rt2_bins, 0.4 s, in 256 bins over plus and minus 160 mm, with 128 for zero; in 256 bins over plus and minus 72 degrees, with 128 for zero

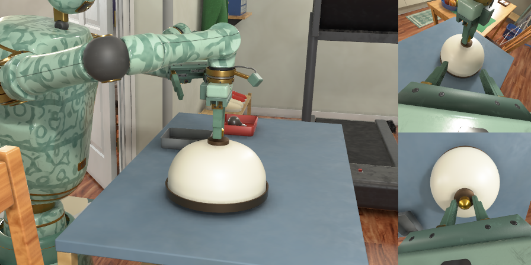R 574 -159 165, -1 0 -100, 0 -100 0, 36. L 491 -10 219, 39 -70 -59, -87 -49 0, 75. Base. Camera 732 -1356 526, -16 94 -29, 98 17 2

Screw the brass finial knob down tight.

0 128 128 130 129 128 208 173 128 128 128 128 128 128 81 128 128 128
